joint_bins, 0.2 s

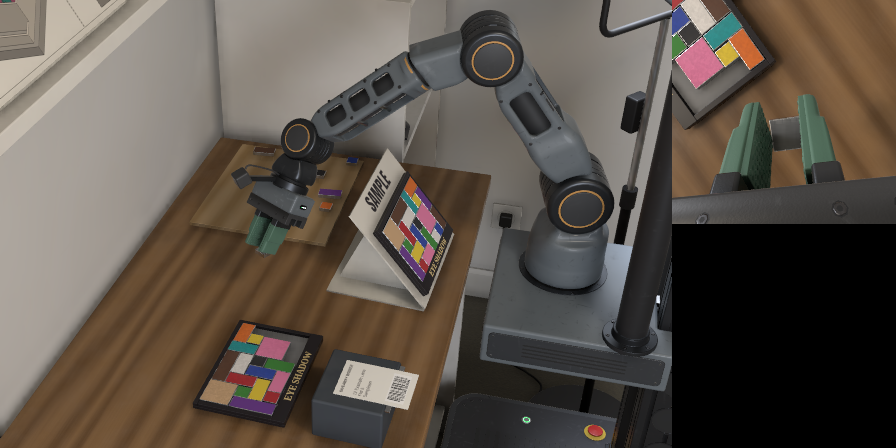R joints -13 27 101 47 36 97, 565 196 134, 29 51 -81, 87 -49 1, 22. Torso joints 415. Base. Camera 110 1479 1111, 20 -80 -57, -97 -25 1

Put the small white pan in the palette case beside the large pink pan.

113 129 132 135 131 111 1 128 128 128 128
